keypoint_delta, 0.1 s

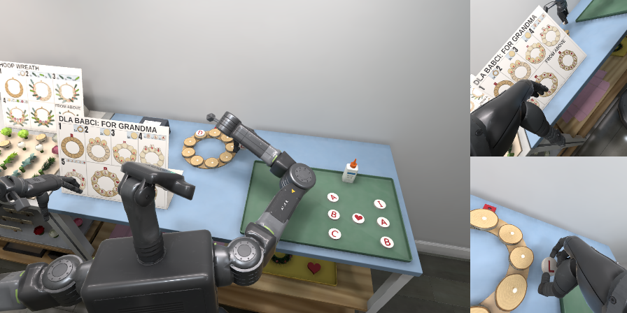R 22 836 884, 0 100 -1, 61 1 79, 22, tips 17 21 107, 17 71 107, 6 45 63, -10 42 56, -22 42 51. L -538 734 531, 3 100 3, -52 4 -86, 96, tips 15 12 123, 21 -106 124, 4 -106 125, -13 -107 122, -28 -104 102. Base. Camera 880, -1 71 70, 100 1 0

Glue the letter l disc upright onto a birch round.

R447501555509500514490499490t500506499i501493498m500500500r500500500l501499501 L500500500499501500499501500
